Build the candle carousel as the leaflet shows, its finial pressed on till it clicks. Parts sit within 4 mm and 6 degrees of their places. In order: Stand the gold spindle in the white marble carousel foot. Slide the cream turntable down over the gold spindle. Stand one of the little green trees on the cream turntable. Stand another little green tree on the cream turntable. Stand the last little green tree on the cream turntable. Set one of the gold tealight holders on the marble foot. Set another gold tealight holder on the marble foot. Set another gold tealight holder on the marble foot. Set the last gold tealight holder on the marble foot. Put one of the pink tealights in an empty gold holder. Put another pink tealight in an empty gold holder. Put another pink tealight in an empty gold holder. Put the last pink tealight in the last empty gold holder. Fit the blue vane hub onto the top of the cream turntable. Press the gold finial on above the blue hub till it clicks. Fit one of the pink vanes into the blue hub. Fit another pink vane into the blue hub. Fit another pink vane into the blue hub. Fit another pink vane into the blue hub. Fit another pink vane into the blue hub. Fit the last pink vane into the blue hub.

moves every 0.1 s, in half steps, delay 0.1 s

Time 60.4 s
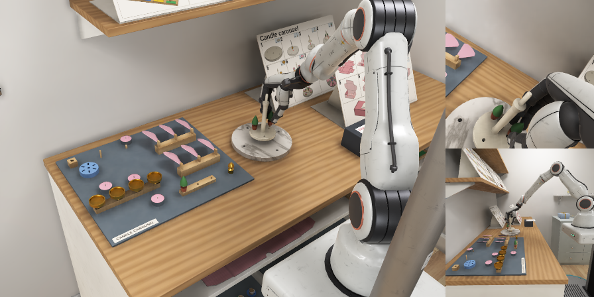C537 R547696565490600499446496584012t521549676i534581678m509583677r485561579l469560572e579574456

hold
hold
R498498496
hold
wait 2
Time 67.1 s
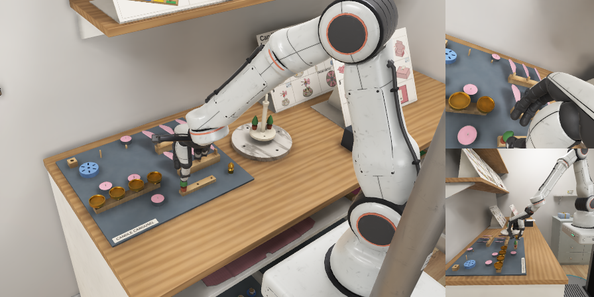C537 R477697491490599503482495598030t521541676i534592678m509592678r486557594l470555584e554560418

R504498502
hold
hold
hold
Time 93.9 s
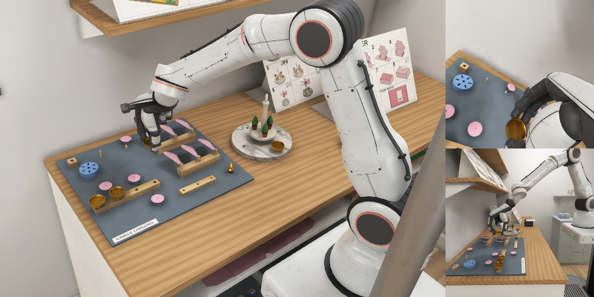C537 R455682510499600502456497590037t521536676i534594678m508595678r486560580l469559572e546566427

R572466596
R576472595502498500500
R578476595502498500500
R582480595502498500500
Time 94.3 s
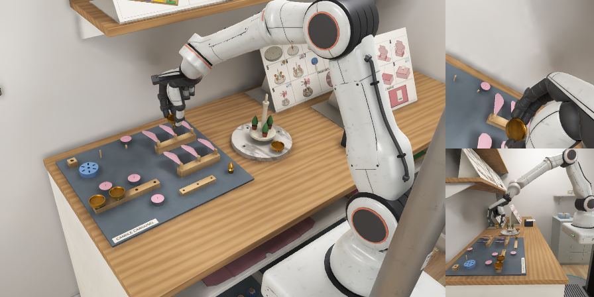C537 R472675533499600502455498589037t521536676i534594678m508595678r485561579l469559572e554566435

R583484590502496500500
R585488586502496500500
R591492588502496500500
R594498583502496500500
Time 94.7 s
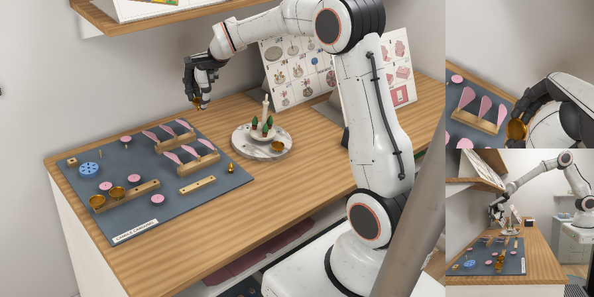C537 R490672553499600502452498588037t521536676i534594678m508595678r485561579l469559572e559568443

R596502577502494500500
R601506573502494500500
R603512568500494500500
R606520560502492500500
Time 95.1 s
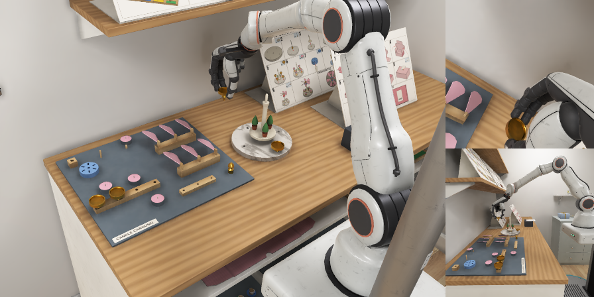C537 R512673570499600502448498586037t521536676i534594678m508595678r485561579l469559572e566573452

R610530552502492500500
R610538538502492500500
R611548523502490500500
R603558506502488500500
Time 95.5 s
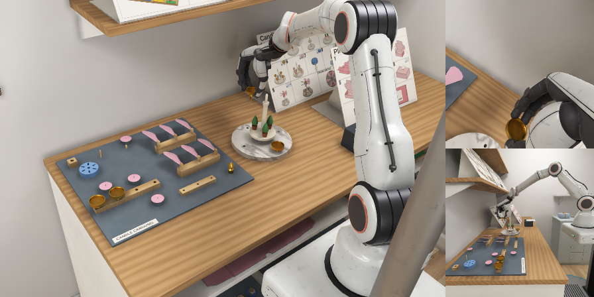C537 R533680579499600502443498582037t521536676i534594678m508595678r485561579l469559572e572577459

R593568487500490500500
R574572475500492500500
R549568467500494498500
R529558467500496498500
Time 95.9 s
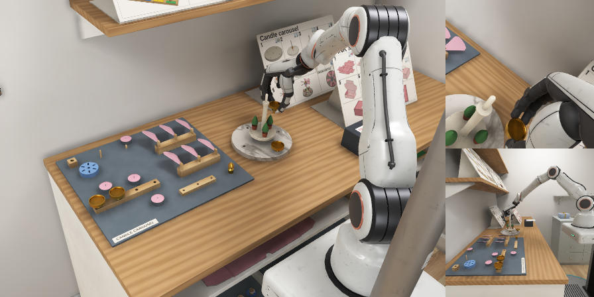C537 R552694578498600502437497578037t521536676i534594678m508595678r485561579l469559572e580580463

R513546473
R504528482
R501512490
hold
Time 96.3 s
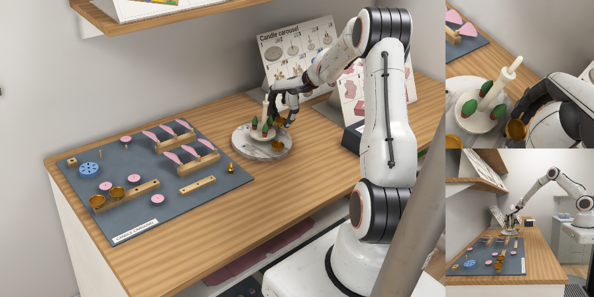C537 R556705573499600502436497577037t521536676i534594678m508595678r485561579l469559572e582582464

hold
R500496498
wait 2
R498496496
R497496494500498500500
